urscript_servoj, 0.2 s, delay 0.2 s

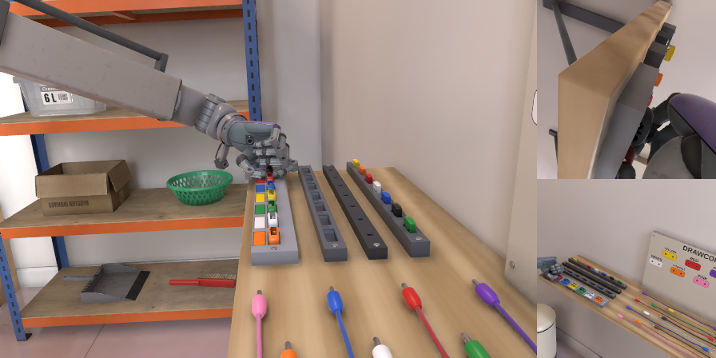R joints -55 67 258 -73 -86 37, 586 412 20, 21 -90 -38, 97 22 0, 0, tips 17 38 103, 18 61 104, 7 34 80, -8 29 72, -17 31 64. Torso joints 697. Base. Camera 740 -242 212, -22 94 -28, 98 21 -5
servoj([-0.9666, 1.1740, 0.258, -1.2675, -1.5037, 0.6413])
rq_move(255)
set_thumb([0.017, 0.038, 0.103])
set_index([0.018, 0.061, 0.104])
set_middle([0.007, 0.034, 0.080])
set_ring([-0.008, 0.029, 0.072])
set_little([-0.017, 0.031, 0.064])
set_torso([0.697])
set_base([0.000, 0.000, 0.0000])

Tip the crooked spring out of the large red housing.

servoj([-0.9668, 1.1869, 0.254, -1.2665, -1.5077, 0.6282])
set_index([0.018, 0.060, 0.103])
set_middle([0.007, 0.034, 0.079])
set_ring([-0.008, 0.029, 0.070])
set_little([-0.017, 0.031, 0.065])
set_base([0.000, 0.000, 0.0001])
